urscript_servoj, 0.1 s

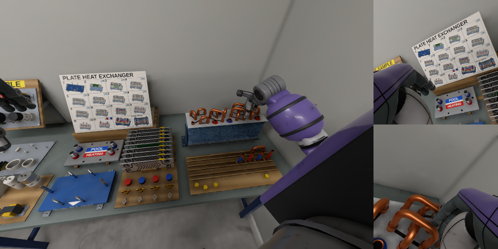R joints 13 51 17 108 25 -88 48, 409 -519 208, 4 -2 -100, 65 -76 4, 25, tips 15 27 124, 24 67 126, 6 67 126, -10 40 66. L joints 125 58 -82 127 -99 91 -111, 408 168 444, 0 0 -100, -100 0 0, 96, tips 15 12 123, 21 -106 124, 4 -106 125, -13 -107 122. Torso joints 517. Base. Head -27 44. Camera 103 -37 608, 64 -33 -70, -46 -89 0
servoj([0.2198, 0.8970, 0.3042, 1.8878, 0.4358, -1.5377, 0.8350]) # right
rq_move(188) # right
set_thumb([0.015, 0.027, 0.124]) # right
set_index([0.024, 0.067, 0.126]) # right
set_middle([0.006, 0.067, 0.126]) # right
set_ring([-0.010, 0.040, 0.066]) # right
servoj([2.1901, 1.0072, -1.4386, 2.2173, -1.7247, 1.5852, -1.9408]) # left
rq_move(0) # left
set_thumb([0.015, 0.012, 0.123]) # left
set_index([0.021, -0.106, 0.124]) # left
set_middle([0.004, -0.106, 0.125]) # left
set_ring([-0.013, -0.107, 0.122]) # left
set_torso([0.517])
set_base([0.000, 0.000, 0.0000])
set_head([-0.4726, 0.7692])

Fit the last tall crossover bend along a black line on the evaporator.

servoj([0.1586, 0.9013, 0.3807, 1.9316, 0.4616, -1.5551, 0.8200]) # right
rq_move(189) # right
set_index([0.024, 0.068, 0.126]) # right
set_middle([0.006, 0.068, 0.126]) # right
set_ring([-0.010, 0.039, 0.065]) # right
servoj([2.1908, 1.0076, -1.4381, 2.2190, -1.7241, 1.5859, -1.9397]) # left
